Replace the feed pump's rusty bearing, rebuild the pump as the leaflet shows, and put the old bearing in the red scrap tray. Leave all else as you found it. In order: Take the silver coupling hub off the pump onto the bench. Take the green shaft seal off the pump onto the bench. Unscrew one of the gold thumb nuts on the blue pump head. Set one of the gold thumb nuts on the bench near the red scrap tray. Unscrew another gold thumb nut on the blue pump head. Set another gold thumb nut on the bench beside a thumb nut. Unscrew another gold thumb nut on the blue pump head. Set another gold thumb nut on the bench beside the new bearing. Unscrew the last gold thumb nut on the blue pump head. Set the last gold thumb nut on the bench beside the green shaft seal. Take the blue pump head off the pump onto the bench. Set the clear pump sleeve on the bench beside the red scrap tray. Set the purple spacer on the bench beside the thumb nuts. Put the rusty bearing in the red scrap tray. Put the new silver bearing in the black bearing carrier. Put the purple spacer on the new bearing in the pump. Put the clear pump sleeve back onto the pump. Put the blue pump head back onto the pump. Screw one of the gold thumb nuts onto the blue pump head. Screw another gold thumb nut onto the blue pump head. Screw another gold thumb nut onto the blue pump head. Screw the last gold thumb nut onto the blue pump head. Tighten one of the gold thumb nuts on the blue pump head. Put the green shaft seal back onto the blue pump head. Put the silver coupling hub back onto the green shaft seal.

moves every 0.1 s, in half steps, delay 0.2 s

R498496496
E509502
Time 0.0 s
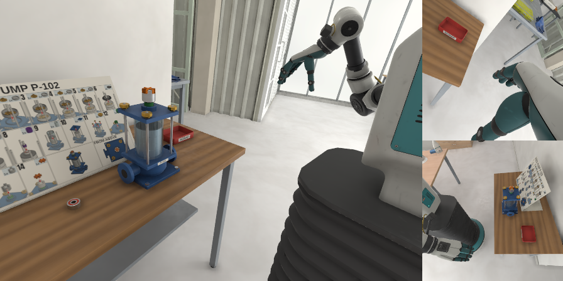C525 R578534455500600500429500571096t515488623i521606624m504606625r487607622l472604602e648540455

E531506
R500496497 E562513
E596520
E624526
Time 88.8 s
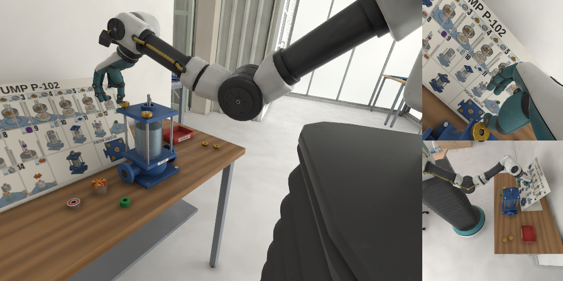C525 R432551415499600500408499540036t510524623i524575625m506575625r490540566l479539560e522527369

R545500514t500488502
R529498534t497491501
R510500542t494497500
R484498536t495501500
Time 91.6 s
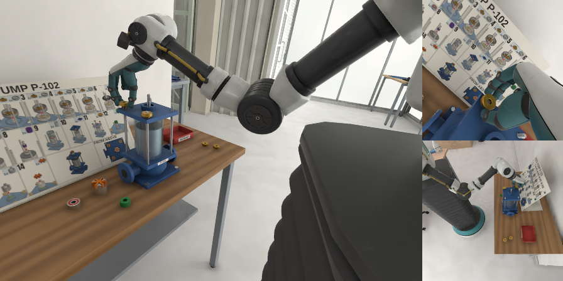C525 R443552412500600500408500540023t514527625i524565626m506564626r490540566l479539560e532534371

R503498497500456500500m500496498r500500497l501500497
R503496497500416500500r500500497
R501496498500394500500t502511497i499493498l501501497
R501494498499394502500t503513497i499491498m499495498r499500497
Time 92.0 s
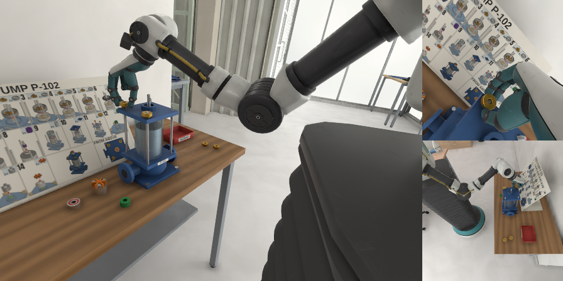C525 R443552412500600500407500536021t514528624i524564626m507563625r491540563l479539558e533533373

R503482497499428502500t503514496m499494498r499500497l500500498
R504468495499468502500l500500498
R502456491500492500500t502511497m500496499r500501497l500500498
R501450486500496500500t501509498i498492498m500497499l500501498
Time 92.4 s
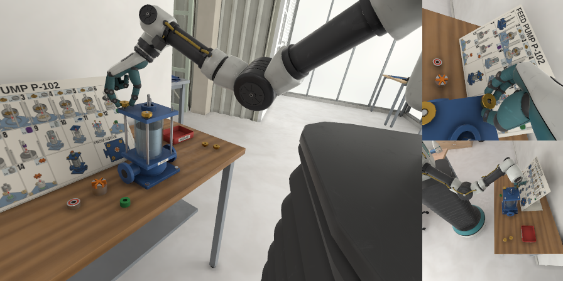C525 R443551412500600500406500465020t515529624i525565626m506563624r490540560l479540554e530523383

R499464470
R495488452500496500500r500501499l500501499
R492518434500492500500m500498499l500501499
R491540420500490500500
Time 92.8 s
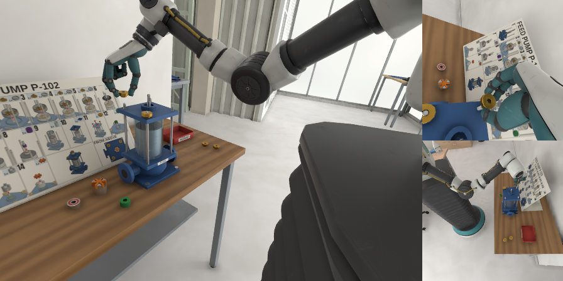C525 R443543410500600500408500461020t515528624i524565626m506562625r490541557l479540552e529521383

R491556413500486500500r499502499
R491566410500484500500
R491574410500482500500
R491578413500482500500
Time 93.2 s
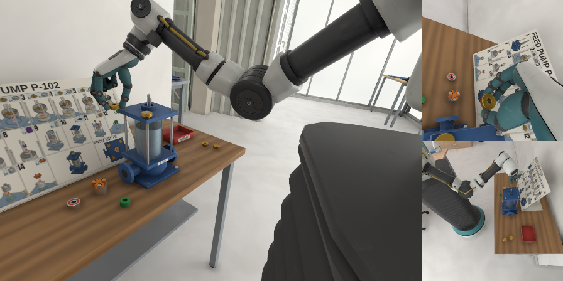C525 R441551395500600500411500455020t515528624i524565626m506562625r490542556l478541551e528529375

R492580416500482500500
R490582417500482500500
R491584420499482502500
R492586421500482503500
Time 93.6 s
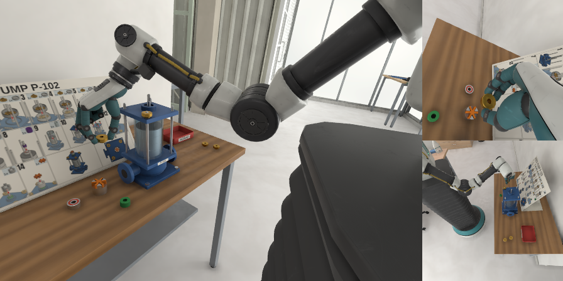C525 R439565380500600500416500445020t515528624i524565626m506562625r489543556l478541551e528536362

R494588425502484501500t501512497i498491497m500497499
R493584432502486501500t502514496i498490497m500496499
R493578442500488500500
R496572455500492500500
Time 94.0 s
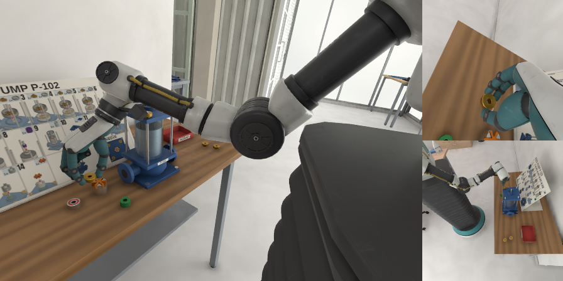C525 R437585362500600500425500434020t515528624i524565626m506562625r489543556l478541551e526539350

R497560472500496500500
R501552486
R502534494500498503500
R503522497
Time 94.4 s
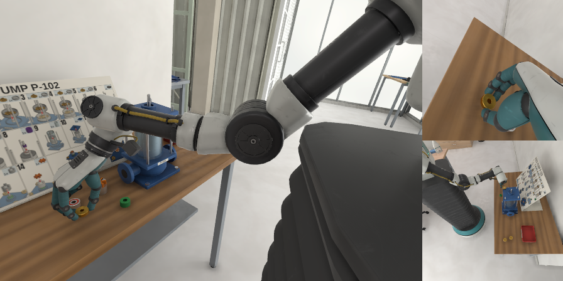C525 R436599353501600499429500430020t515529624i524564626m506562625r489543556l478541551e523538344

R501510498t501512497i499491497m500497499
Rt501510498i499492498m501498499
hold
Rm500498499
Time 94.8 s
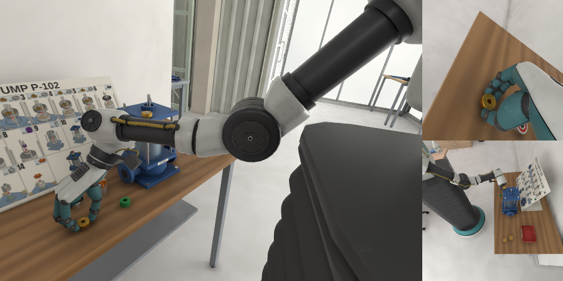C525 R436607353500600499430499429020t515528624i524564626m506562625r489543556l478541551e522537345

Rt501511497i498491497m500497499
Rt501506499i499495499m500498500
Rt500501500i500499500m501500500
R501498498501498498500t500498500i500502500m500502500
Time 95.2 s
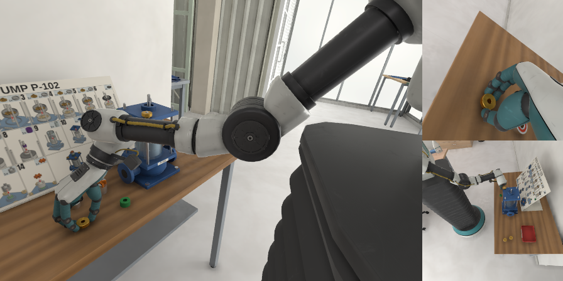C525 R436607353499600499430499429020t515528624i524565626m506563625r489543556l478541551e522537345

R501498498501500498500t500496500i500504500m500504500
R503494497t500491500i500510500m500510500r500499502l500499501
R503480497t500489500i500512499m500511500r500498504l500499503
R504462498500502500500t500494500i499508499m500507500r501497505
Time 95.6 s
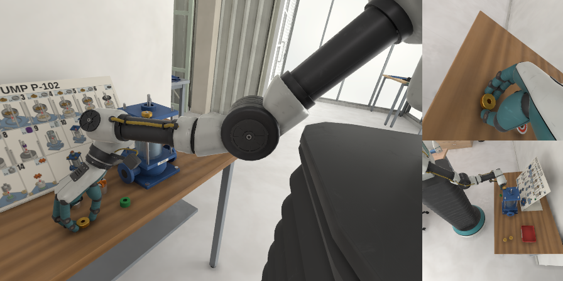C525 R436607353500600500430500429025t515526624i524566626m507565625r489543556l478541551e521536345

R507444504499504502500t500499500i500501500r500499506l501499505
R518432510500510500500
R533422522500518500500i500498500r500501503l500500503
R546416532500524500500r500500502l500500502
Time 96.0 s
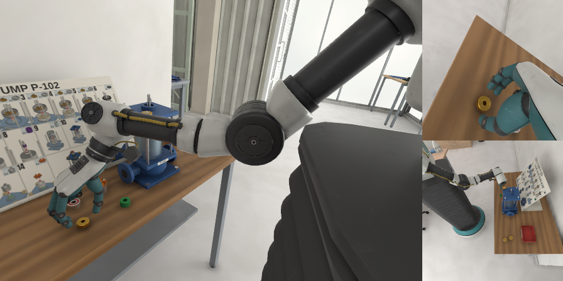C525 R437601353500600500429500430044t515517625i524577625m507575625r490540561l478540555e525539344

R553414543500530500500r500500502
R553414549500534500500
R551414555498538499500l501500501
R547416559500538497500
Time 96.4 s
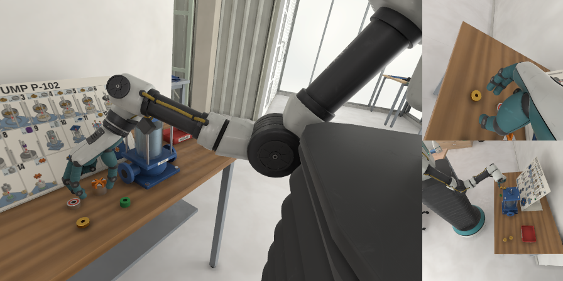C525 R445585359499600500419499442042t515518625i524575625m507575625r490541565l478539558e536545346

R544418562500540497500
R540420564500540500500r500499500
R537422569500538500500
R532424571500534500500
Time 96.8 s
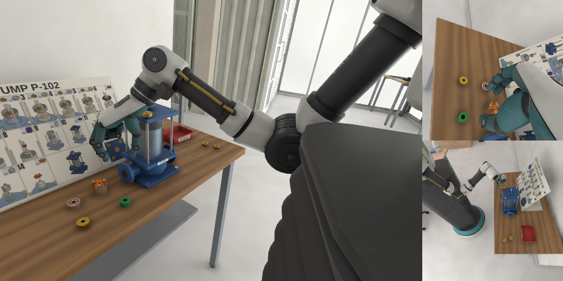C525 R454568371500600500406500466042t515518625i524575625m507575625r490541566l479539559e546547356

R527432568500530497500
R520442563501524498500
R513452557500518500500
R507466548500514500500
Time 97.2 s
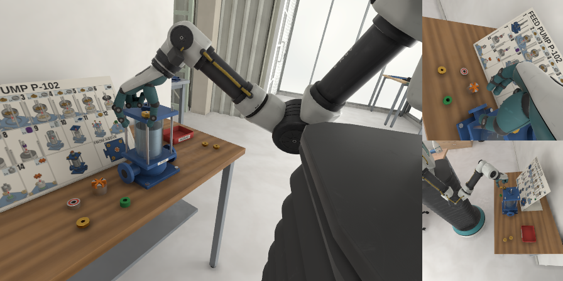C525 R461553386500600500401500490042t515518625i524575625m507575625r490540566l479539559e553542371

R505480538500510500500
R502500523
R501520511
R500532500
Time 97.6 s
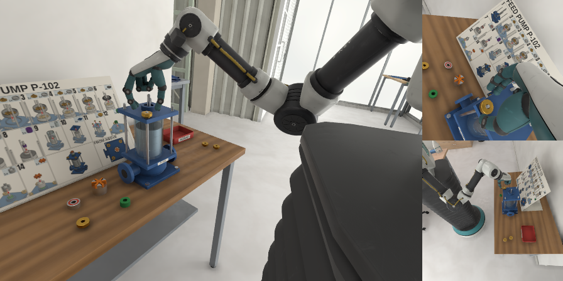C525 R463547396500600500400500501042t515518625i524575625m507575625r490540566l479539559e556536382

R500528497
R500516497
hold
hold
